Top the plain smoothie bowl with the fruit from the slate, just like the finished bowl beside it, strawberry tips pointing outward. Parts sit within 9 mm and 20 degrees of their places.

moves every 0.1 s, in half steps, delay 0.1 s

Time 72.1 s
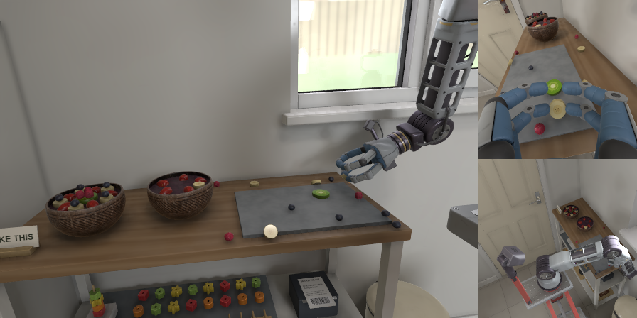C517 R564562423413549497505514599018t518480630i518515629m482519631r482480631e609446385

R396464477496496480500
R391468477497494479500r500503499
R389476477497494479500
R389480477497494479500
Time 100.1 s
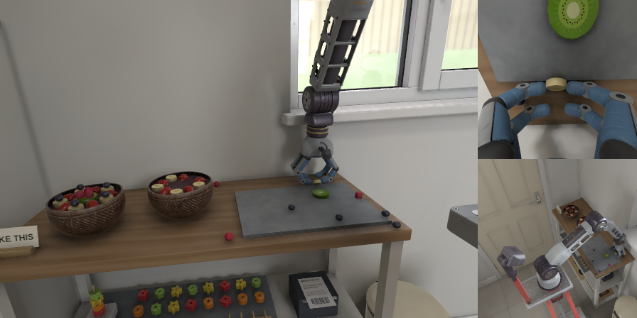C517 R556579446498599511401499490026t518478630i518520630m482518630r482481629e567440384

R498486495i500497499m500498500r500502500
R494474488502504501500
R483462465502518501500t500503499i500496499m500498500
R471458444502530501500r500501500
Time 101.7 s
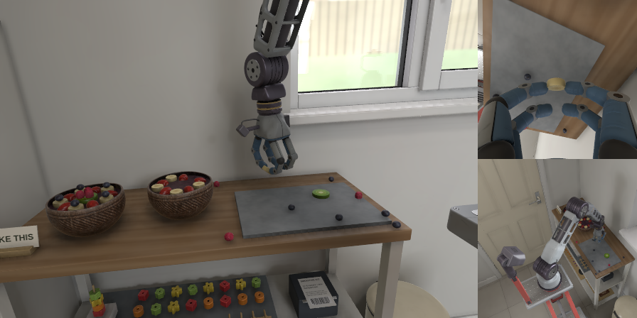C517 R521557417507600506458498591022t518480630i518518630m482514629r482484629e544420363

R433488484511560485500
R431488487511558481500
R431488492510558478500
R427488496509558476500
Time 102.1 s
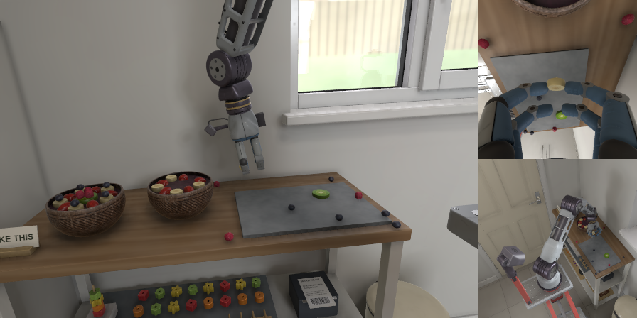C517 R505554413522597507506491599021t518481630i518518630m482513629r482485629e530425357

R418490501507558475500
R412492507505556476500
R415496515502550481500
R419498521500542487500
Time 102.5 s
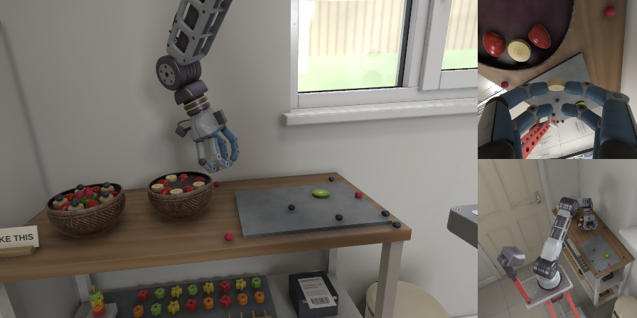C517 R490552413538592500540483590021t518481630i518517630m482513629r482485629e519438358

R435500525500530491500
R452502522500520496500
R473500516
R489500508500504500500
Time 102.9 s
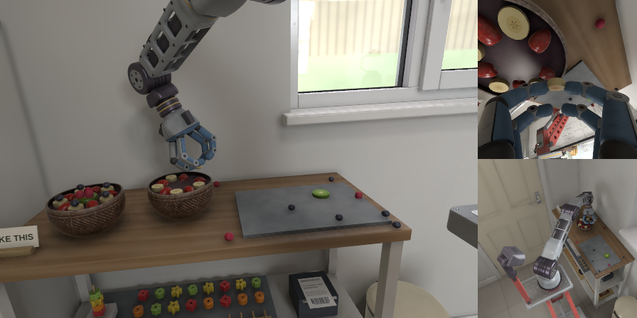C517 R475552418544589489560480578020t518481630i518517630m482513629r482485629e511464362

R499500502
hold
R500500500
R500510500
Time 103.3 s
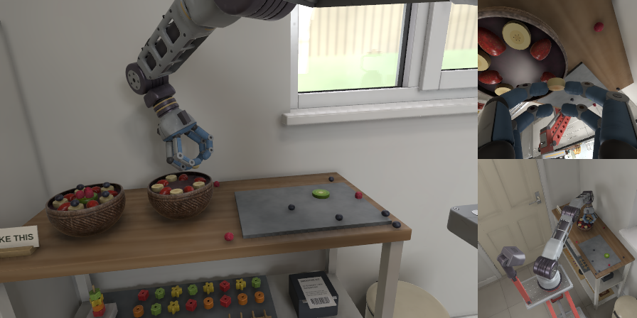C517 R475552418544589489560480577020t518481630i518517630m482513629r482485629e511465362

R497526501500498500500
R497534501
R497534501
R500524500
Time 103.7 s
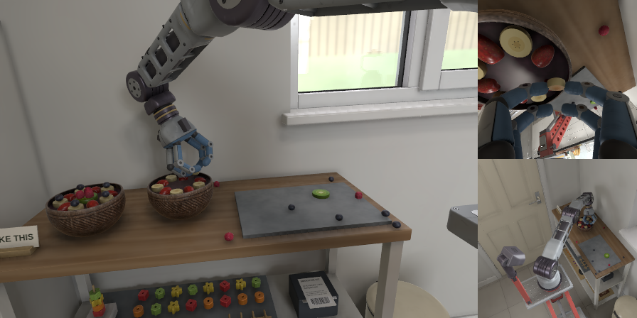C517 R474558418544589489560480578020t518481630i518517630m482513629r482485629e510469363

R500516500
R500506500t500501500i500499500
Rt500499500i500501500
R500500500m500501500r500499500
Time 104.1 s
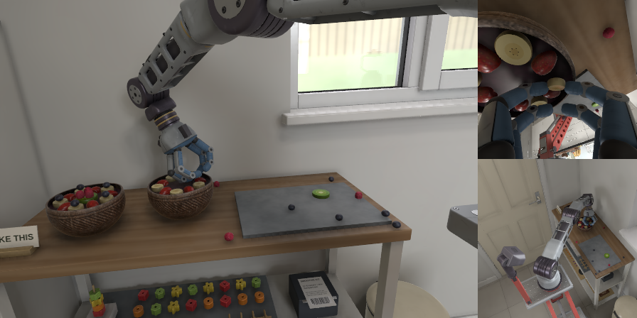C517 R474560418544589489560480578021t518481631i518518631m482513629r482485629e510471363

Rt500499500
Rt500499500i500501500m500502500r500498500
Rt500498500i500502500m500503500r500497500
Rt500493501i500506500m500507501r500493501
